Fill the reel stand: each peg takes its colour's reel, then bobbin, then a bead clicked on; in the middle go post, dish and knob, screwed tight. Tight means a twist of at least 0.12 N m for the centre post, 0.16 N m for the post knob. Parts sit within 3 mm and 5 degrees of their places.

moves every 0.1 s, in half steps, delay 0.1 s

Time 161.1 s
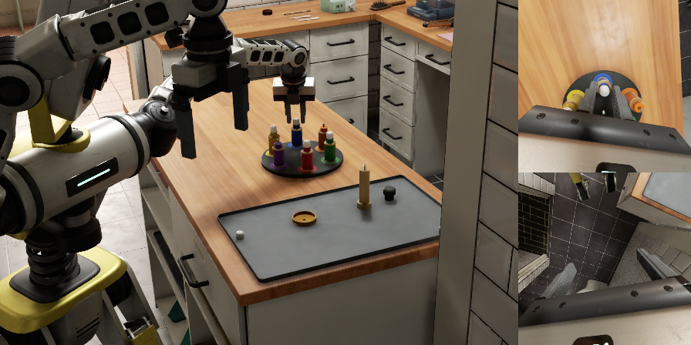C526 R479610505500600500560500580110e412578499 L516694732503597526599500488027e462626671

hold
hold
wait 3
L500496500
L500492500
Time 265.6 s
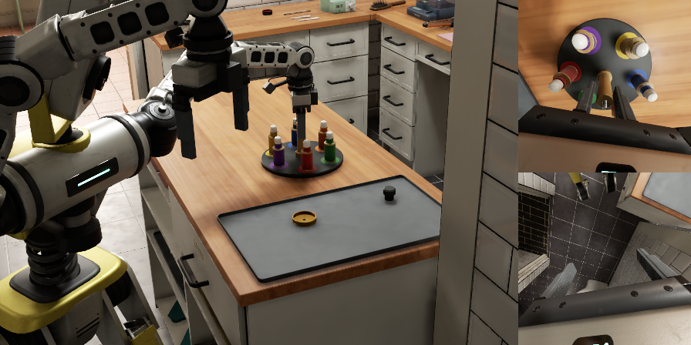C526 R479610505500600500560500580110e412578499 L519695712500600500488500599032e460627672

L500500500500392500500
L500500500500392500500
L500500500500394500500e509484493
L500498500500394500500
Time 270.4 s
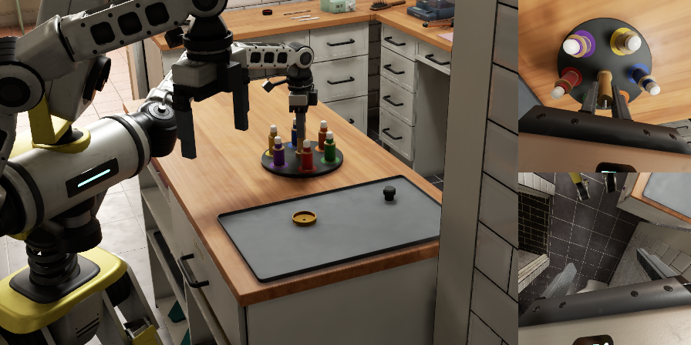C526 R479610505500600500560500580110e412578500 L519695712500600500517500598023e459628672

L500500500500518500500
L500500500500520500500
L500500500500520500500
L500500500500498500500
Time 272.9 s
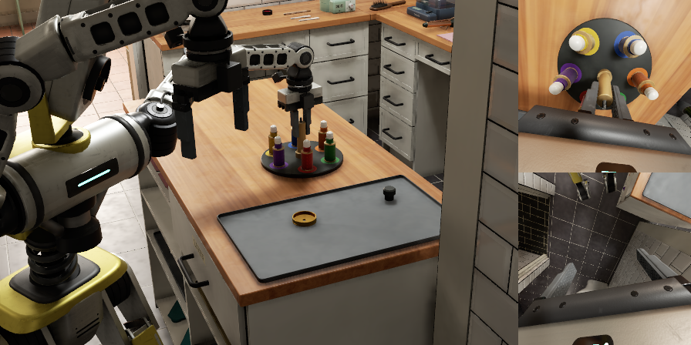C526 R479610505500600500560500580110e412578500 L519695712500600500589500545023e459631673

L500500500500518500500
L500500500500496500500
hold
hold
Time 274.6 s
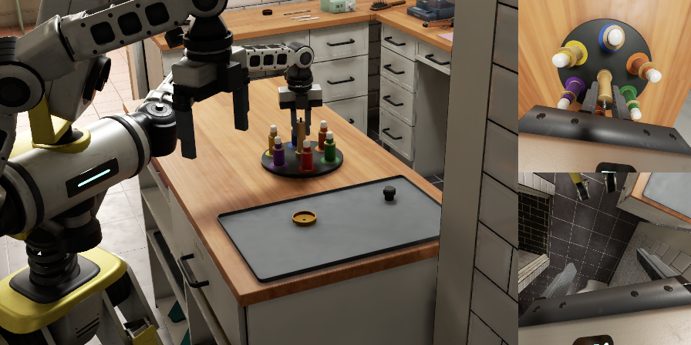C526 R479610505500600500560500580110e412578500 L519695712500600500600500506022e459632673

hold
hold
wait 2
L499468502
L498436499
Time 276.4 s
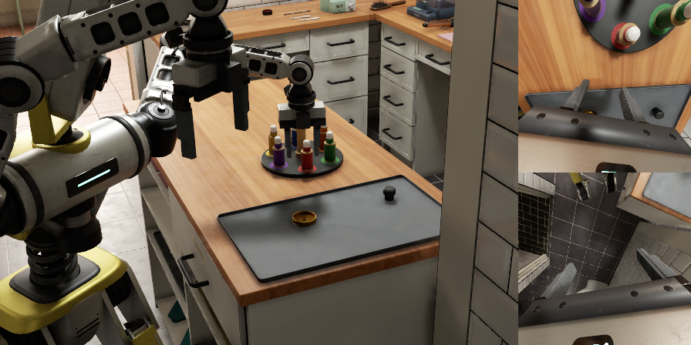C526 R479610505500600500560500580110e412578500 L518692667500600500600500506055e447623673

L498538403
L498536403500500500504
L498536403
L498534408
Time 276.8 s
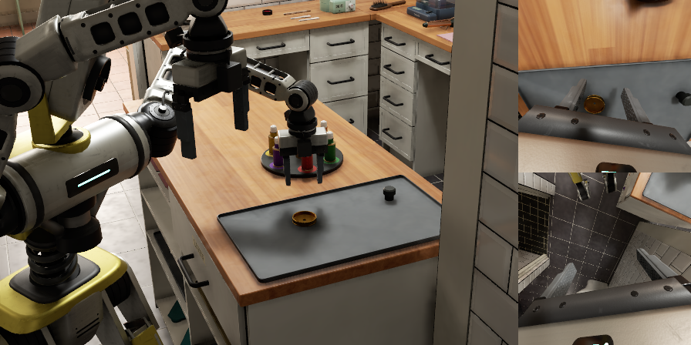C526 R479610505500600500560500580110e412578500 L517701645500600501600500506063e454624673

L498528425
L500520444
L501510470
L501502492497498501503
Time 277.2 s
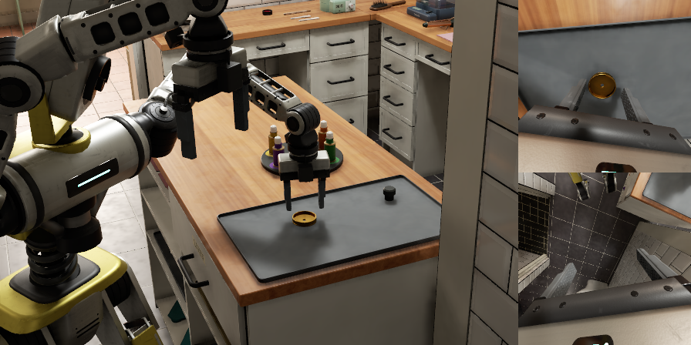C526 R479610505500600500560500580110e412578500 L517707628500600501600500506063e464627671

hold
L499500502500500500500
hold
hold
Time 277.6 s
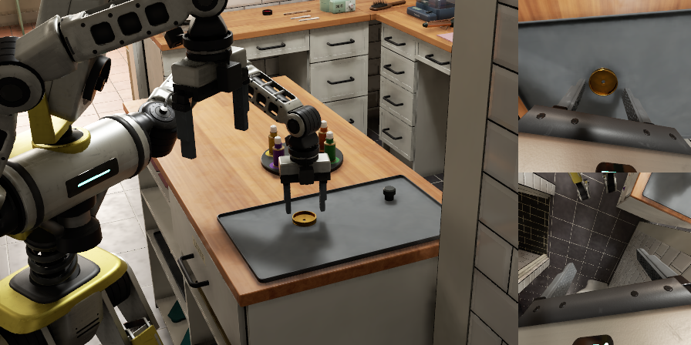C526 R479610505500600500560500580110e412578500 L517707627500600500600500506066e465627671

hold
L500514500
L498528499
L498528499e506510500
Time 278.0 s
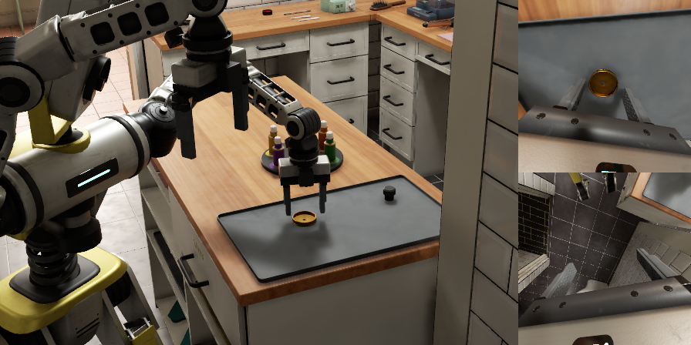C526 R479610505500600500560500580110e412578500 L516709627500600500600500506066e465627670

L497522501
L498512499
hold
L500502500500502500500
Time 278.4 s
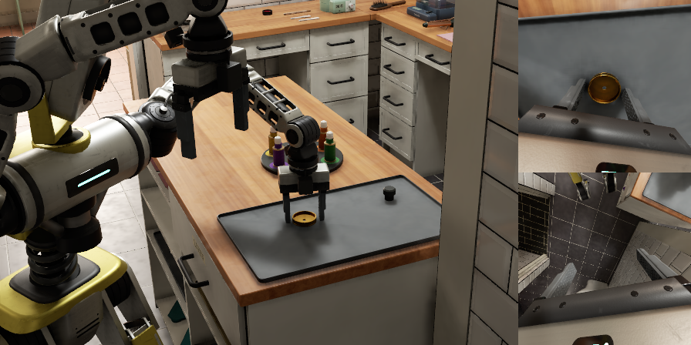C526 R479610505500600500560500580110e412578500 L516713627500600500600500506066e466629670

L500500500500502500482
hold
hold
hold
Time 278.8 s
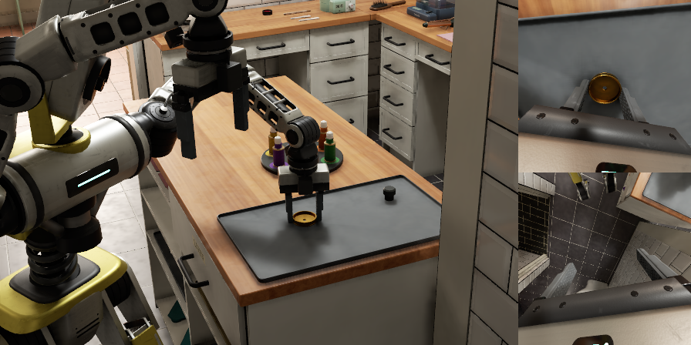C526 R479610505500600500560500580110e412578500 L516713627500600500600500505055e466629670

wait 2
L501486530500496500490
L503472561500492500500
L502462580500490500500
L503458589500490500500
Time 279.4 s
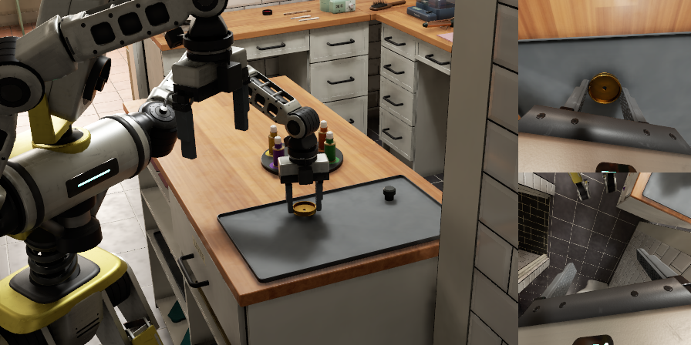C526 R479610505500600500560500580110e412578499 L516709636500600500600500509055e462627671

L503456593500490500500
L503456595500488500500e457492505
L503454595500488500500
L502456592500488500500
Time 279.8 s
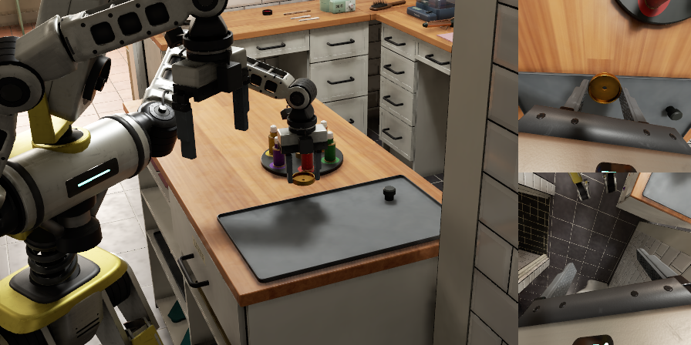C526 R479610505500600500560500580110e412578499 L517700657500600499598500518055e451623673

L503456593503488499500
L503456595503490499500
L503456595500490500500
L503456593500488500500
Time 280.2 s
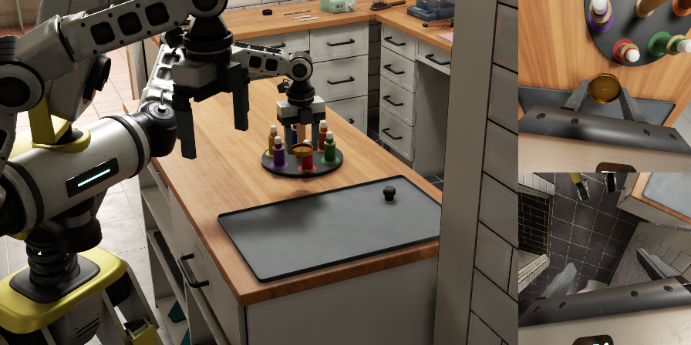C526 R479610505500600500560500580110e412578499 L518690678500600500597500526055e447622673

L503458593502488501500
L503458595502490501500
L503460593500490500500
L502468591502488501500
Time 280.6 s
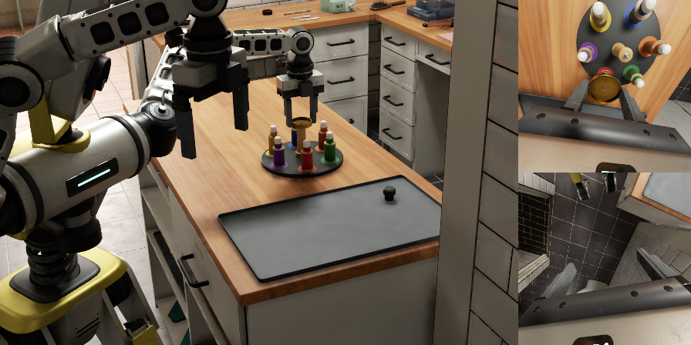C526 R479610505500600500560500580110e412578499 L518680698500600499594500534055e450622673

L502494569502490501500
L501518543
L501516520503498499500
hold
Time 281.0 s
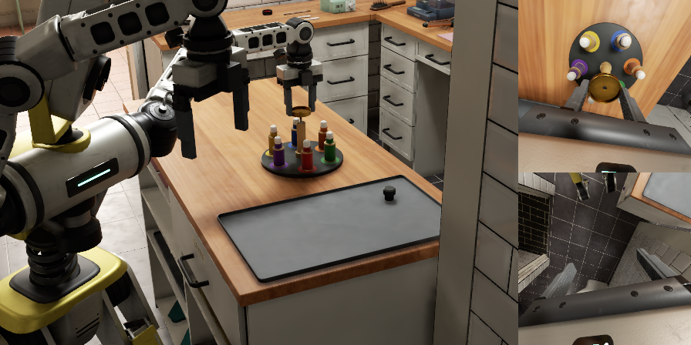C526 R480610505500600500560500580110e412578499 L519680711500600500592500539055e458625672

L500500500
hold
hold
L500504500
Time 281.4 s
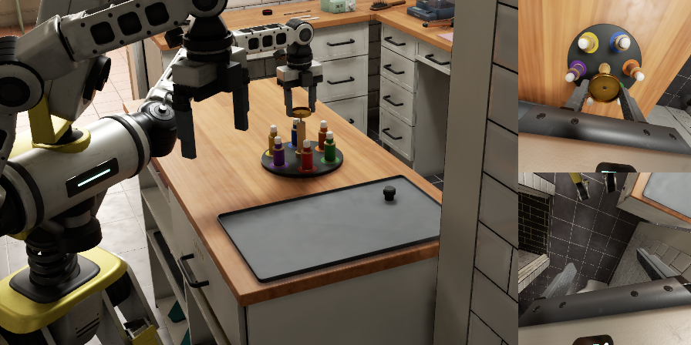C526 R479610505500600500560500580110e412578499 L519680712500600500592500539055e458625672

L500508500
L500512500
L500512500
L501510498
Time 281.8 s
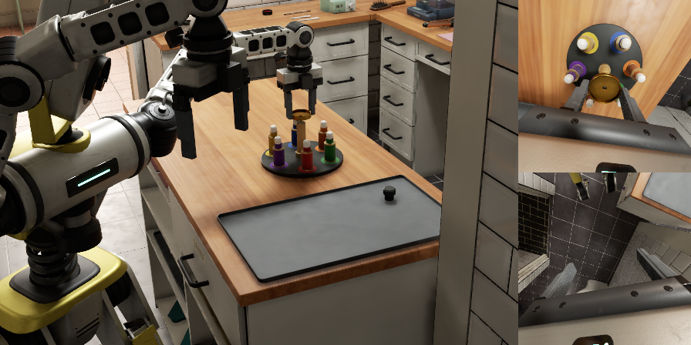C526 R479610505500600500560500580110e412578499 L519682712500600500592500539055e458626672

L501510498
L500510500
L500510500
L500510500
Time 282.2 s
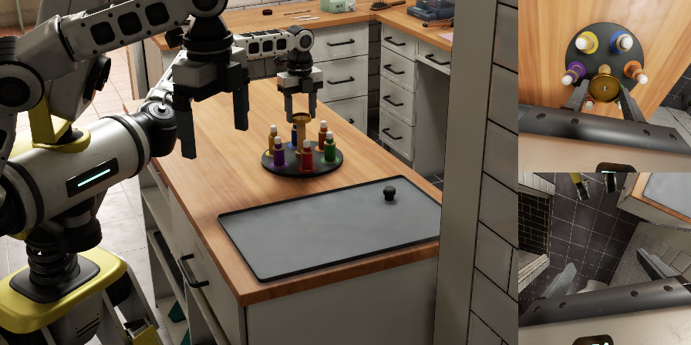C526 R479610505500600500560500580110e412578499 L519685711500600500592500539055e458627672

hold
hold
L500500500500500500510
hold
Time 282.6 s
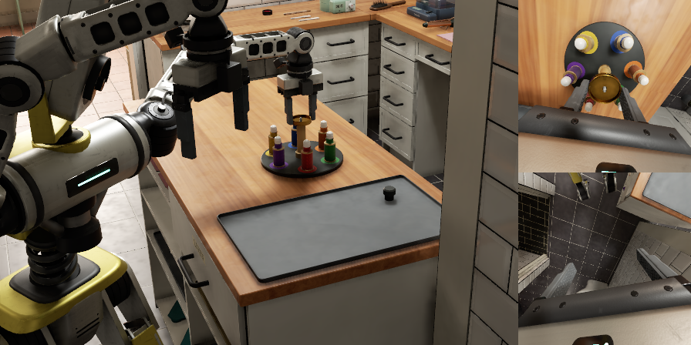C526 R479610505500600500560500580110e412578499 L519686711500600500592500539055e458627672

hold
hold
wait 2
L504474495500498500500
L511454487500494500496
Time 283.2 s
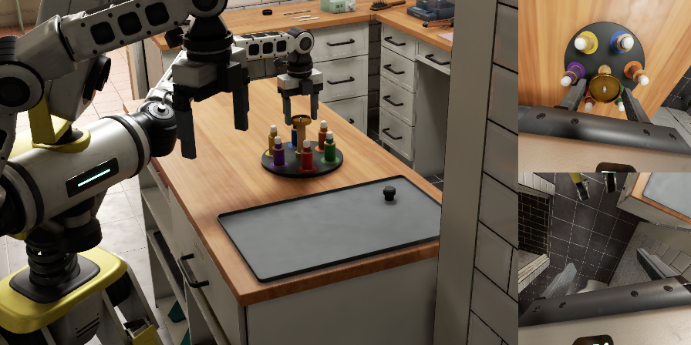C526 R479610505500600500560500580110e412578499 L519684711500600500592500540065e458627672

L529476464500486500500
L549512439500478500495
L560530426500474500500
L560532426500472500496
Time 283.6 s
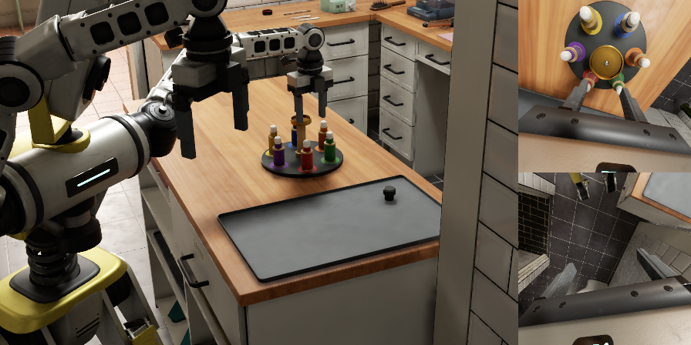C526 R479610505500600500560500580110e412578499 L527682702500600500586500551058e461625671

L559530428500472500500
L560530426498472499497
L560532426498472499500
L559530428500472500497
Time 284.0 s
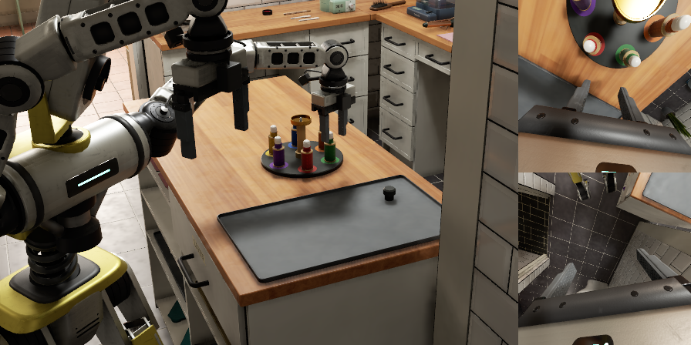C526 R479610505500600500560500580110e412578499 L540689685500600500573500568051e469628669

L559530428500474500500
L557530428500474500497
L559530428500472500500
L559530428500472500496
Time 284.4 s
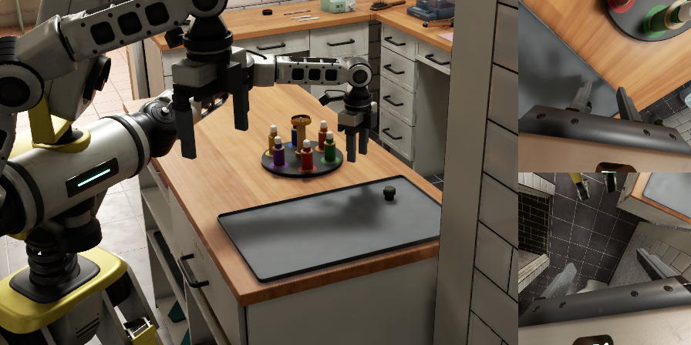C526 R479610505500600500560500580110e412578499 L555697667500600500556500583045e483637663

L557532428501472498500
L556530431501474498500
L545522444500480500500
L532516461500486500500
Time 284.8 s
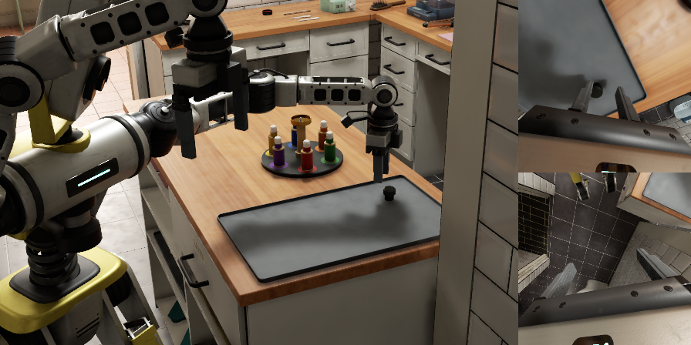C526 R479610505500600500560500580110e412578499 L565702653500600500540500592041e492644656

L516508480500492500500
hold
hold
L500500500
L500504500
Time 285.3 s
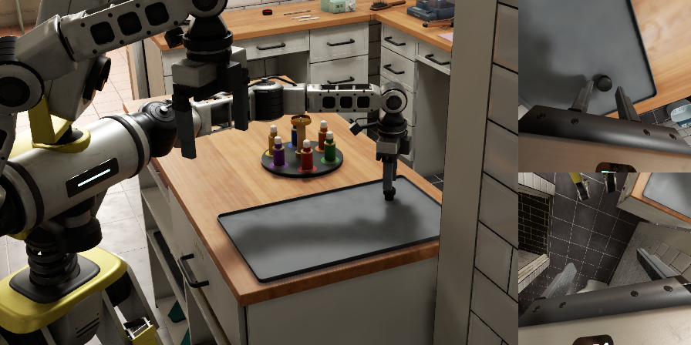C526 R479610505500600500560500580110e412578499 L568704650499600500535500594041e496648651

L500516500
L500528500
L500532500
L500526500
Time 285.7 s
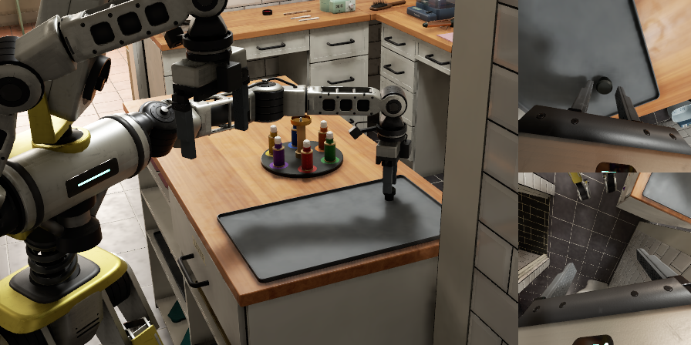C526 R479610505500600500560500580110e412578499 L568707650500600500536500593041e497649651

L500514500
hold
hold
L500500500500500500460
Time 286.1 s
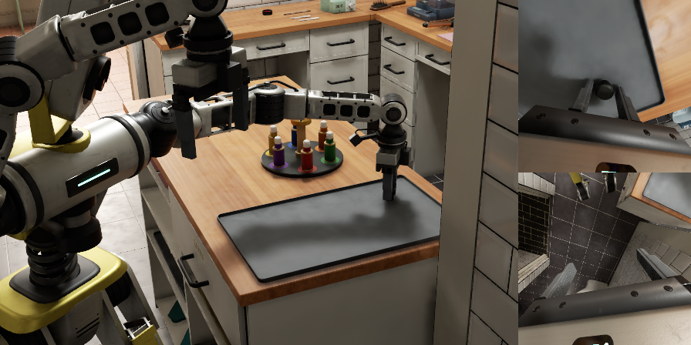C526 R479610505500600500560500580110e412578499 L568711650500600500536500593041e497649650

hold
hold
hold
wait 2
L487490518500488500500
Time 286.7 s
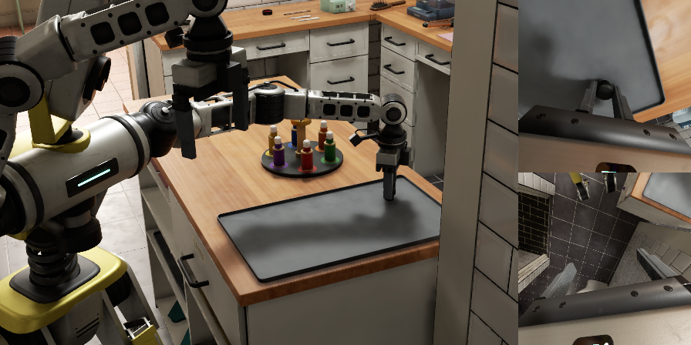C526 R479610505500600500560500580110e412578499 L568711650500600500536500593028e497649650

L471478536501478498500
L463468548499470497500
L457466552498466499500
L456464554499464502500
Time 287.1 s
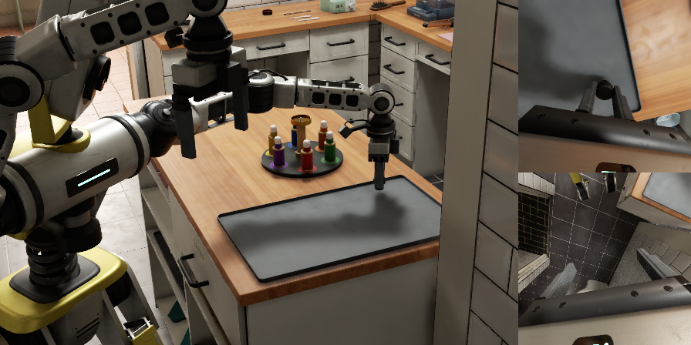C526 R479610505500600500560500580110e412578499 L562706658501600500518500598028e491644657

L456464554499464502500
L455464556500464500500
L455464556500464500500
L454464555500464500500
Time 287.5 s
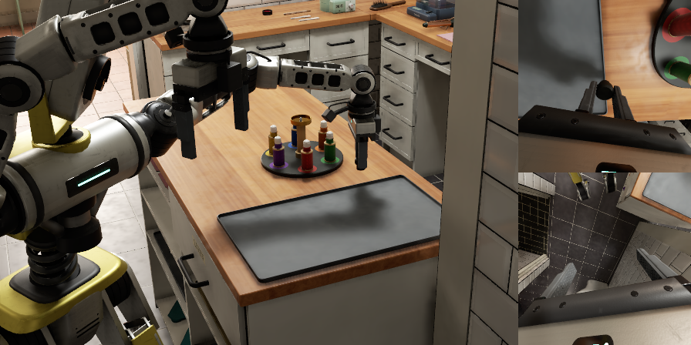C526 R479610505500600500560500580110e412578499 L552698670500600500490500600028e482634663

L455466556500464500500e461474518
L456466554500466500500
L456466554499466502500
L455464556499464502500
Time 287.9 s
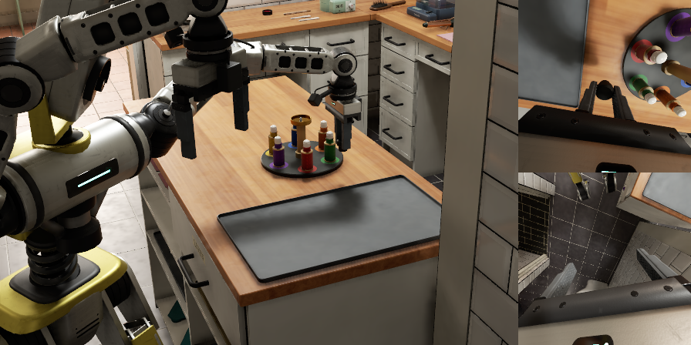C526 R479610505500600500560500580110e412579500 L542690682501600500464500593028e473628667

L455464556500464500500
L456464554500464500500
L455464556502464501500
L455466556502464501500
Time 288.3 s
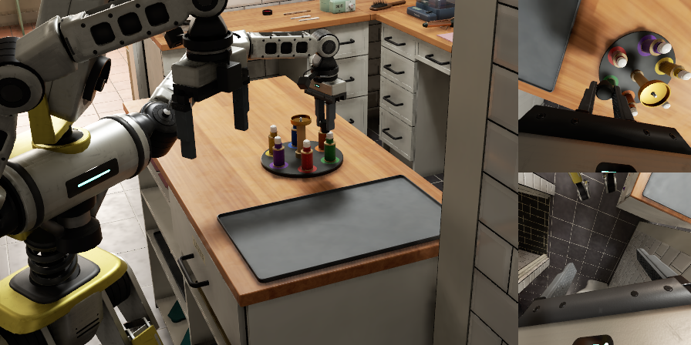C526 R479610505500600500560500580110e412579500 L533682695500600500439500580028e466623669

L455466556500464500500
L456470554500466500500
L458478550500468500500
L468500539500474500500
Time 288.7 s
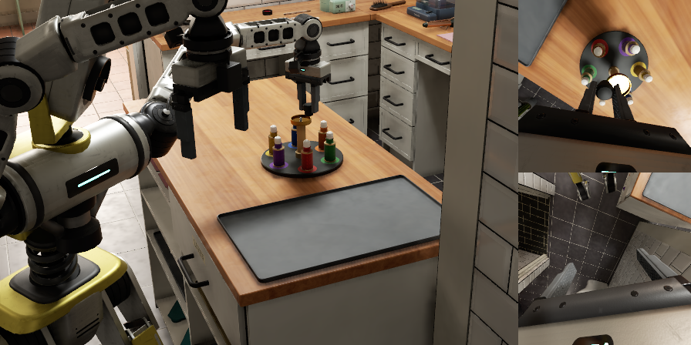C526 R479610505500600500560500580110e412579500 L523675707500600500420500560028e461620670

L479520526500484500500
L491518512501492503500
L499506504
L500500500500500500500
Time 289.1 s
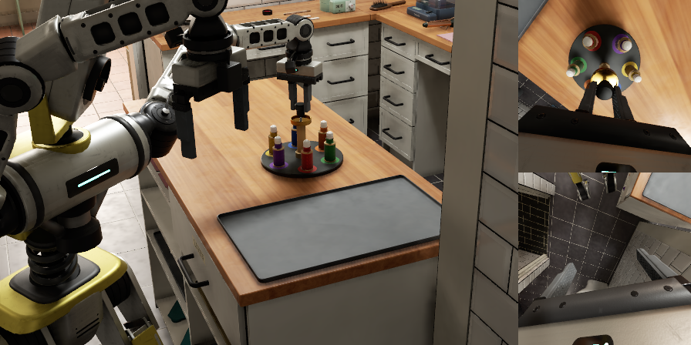C526 R479610505500600500560500580110e412579500 L519678712500600500414500551028e460621671

hold
L500502500
L501506498
L501508498
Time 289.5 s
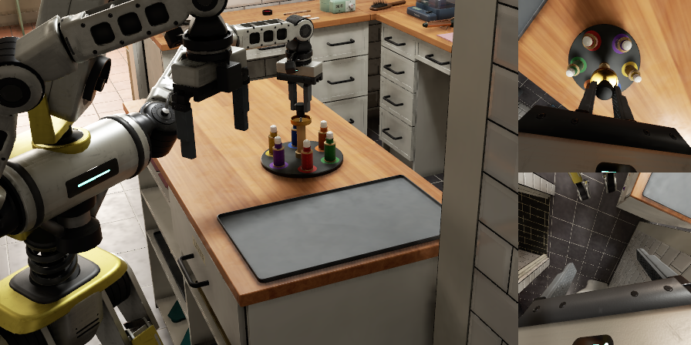C526 R479610505500600500560500580110e412579500 L519678712500600500414500551028e460621671

L500510500
L500512500
L500512500
L500510500
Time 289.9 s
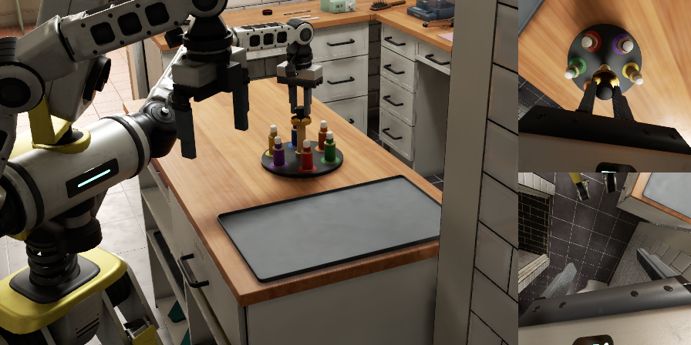C526 R479610505500600500560500580110e412579500 L519681712500600500414500551028e459622671

L500510500
L500510500
L500500500
hold
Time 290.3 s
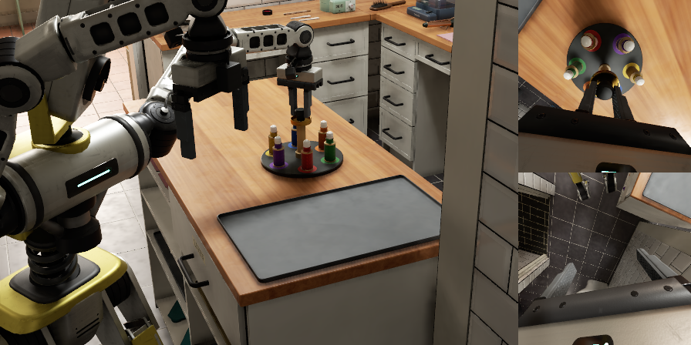C526 R479610505500600500560500580110e412578500 L519682712500600500414500551028e459623671

hold
hold
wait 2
L500502500500516500500
L500502500500536500500
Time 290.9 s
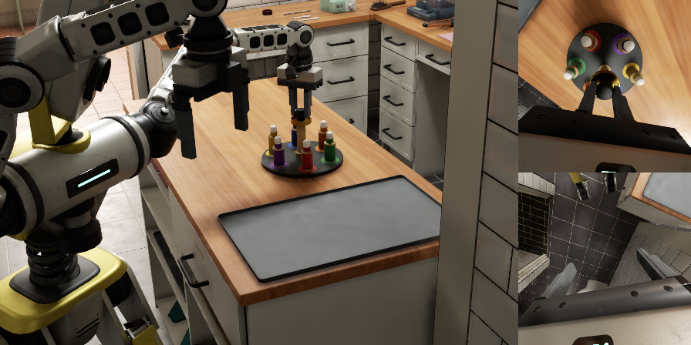C526 R479610505500600500560500580110e412579500 L519682712500600500417500555028e459623671

L500502500500566500500
L500502500500592500500
L500502500500604500500
L500502500500606500500
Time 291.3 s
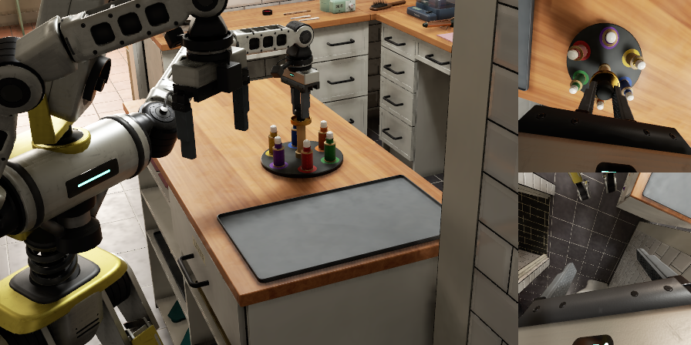C526 R479610505500600500560500580110e412579500 L519682712500600500455500589028e459624672

L500502500500606500500
L500502500500606500500
L500502500500606500500
L500502500500606500500
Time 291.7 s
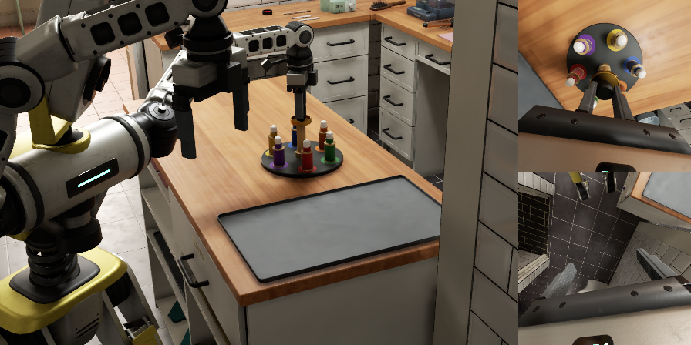C526 R479610505500600500560500580110e412579500 L519682712500600500543500591028e458627672

L500502500500606500500e500502500
L500502500500606500500
L500502500500606500500
L500502500500606500500
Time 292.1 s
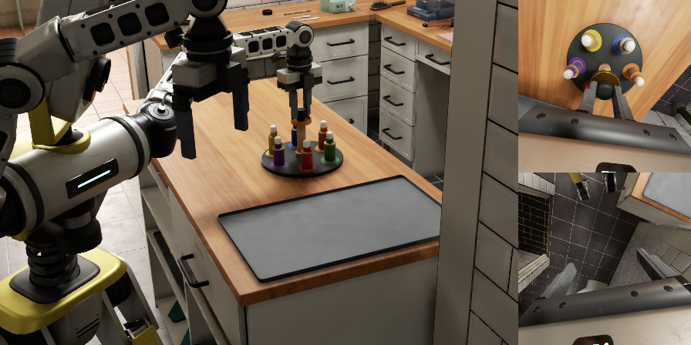C526 R479610505500600500560500580110e412579500 L519682712500600500591500541028e458628672

L500502500500606500500
L500502500500606500500
L500502500500606500500
L500502500500598500500
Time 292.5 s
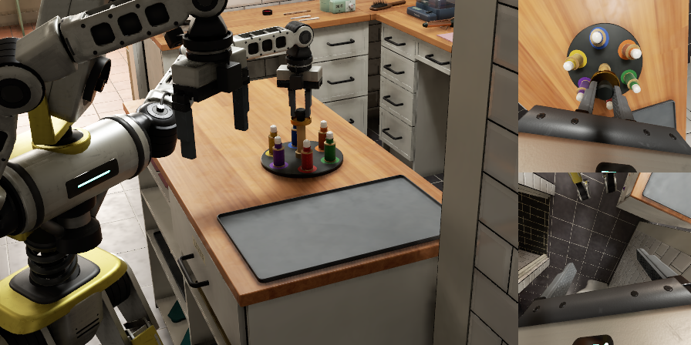C526 R479610505500600500560500580110e412579500 L519682712500600500593500463028e458629673

L502502501500562500500
hold
hold
hold
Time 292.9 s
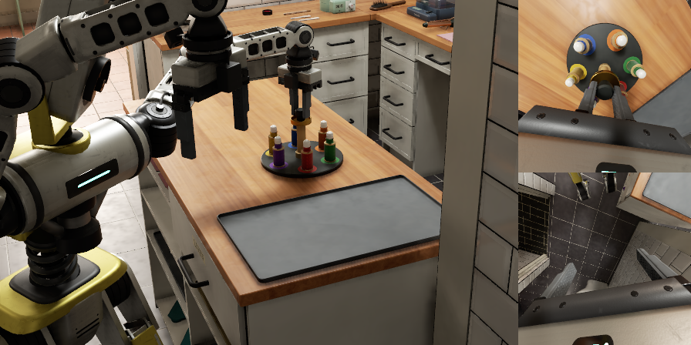C526 R479610505500600500560500580110e412579500 L519682712500600500573500432028e458630673

L500502500500454500510
L500502500500410500500e499486497
L500502500500394500500
L499500502500392500500
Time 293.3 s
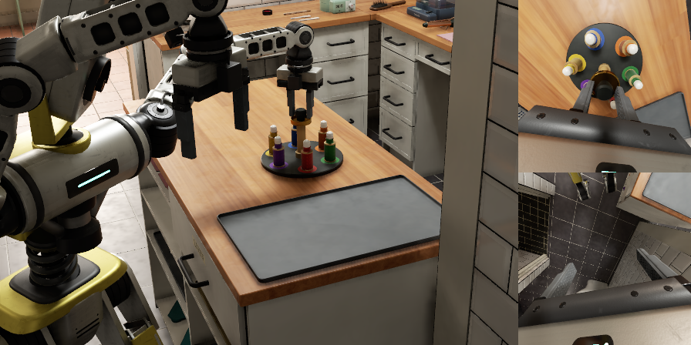C526 R479610505500600500560500580110e412579500 L519682712500600500595500469038e458629673

L500500500500392500500
L500500500500392500500
L500500500500392500500
L500500500500392500500
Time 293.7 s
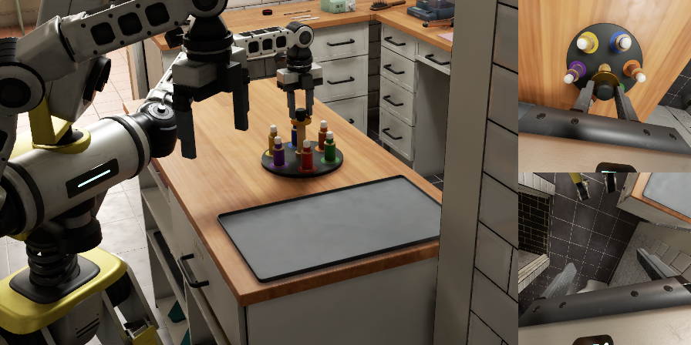C526 R479610505500600500560500580110e412579500 L519682712500600500588500548038e458628673

L500500500500392500500
L500500500500392500500
L500500500500392500500
L500500500500392500500
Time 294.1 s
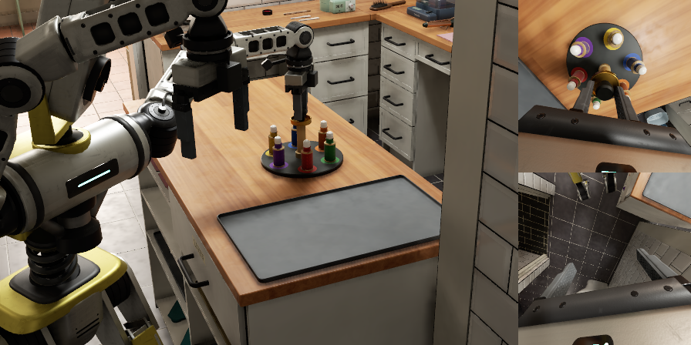C526 R479610505500600500560500580110e412579500 L519682712500600500524500597038e458627672

L500500500500392500500e503488497
L500500500500392500500
L500498500500392500500
L500500500500392500500
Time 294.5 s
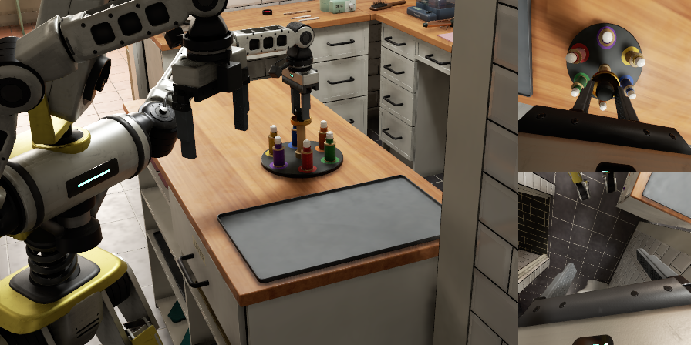C526 R479610505500600500560500580110e412578500 L519682712500600500445500584038e459625672

L500500500500392500500
L500500500500392500500e505484493
L500500500501392498500
L499500502501392498500
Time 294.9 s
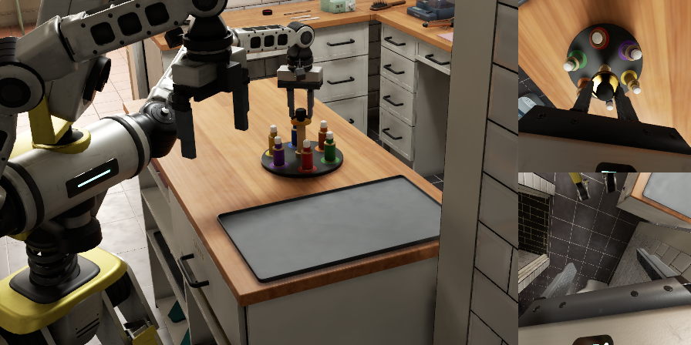C526 R479610505500600500560500580110e412579500 L519682712500600500401500517038e460622671

L500500500498394499500
L500500500500394500500
L501500498500392500500
L500500500500392500500
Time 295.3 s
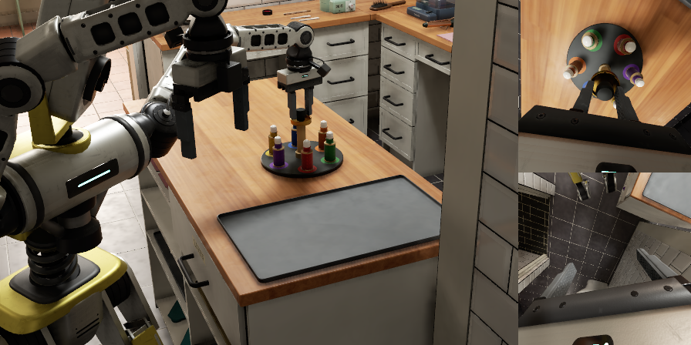C526 R479610505500600500560500580110e412579500 L519682712500600500420500440038e460620670

L500500500500392500500e507484492
L500500500500400500500
L500500500500438500500
L500500500
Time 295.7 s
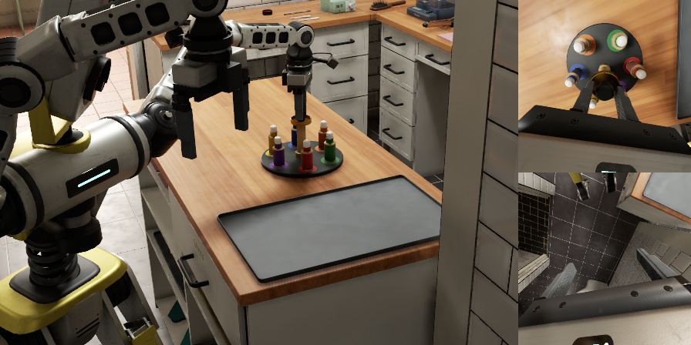C526 R479610505500600500560500580110e412579500 L519682712500600500483500401038e462617669

hold
L500500500500500500500
hold
L500500500500508500484
L500500500500546500500
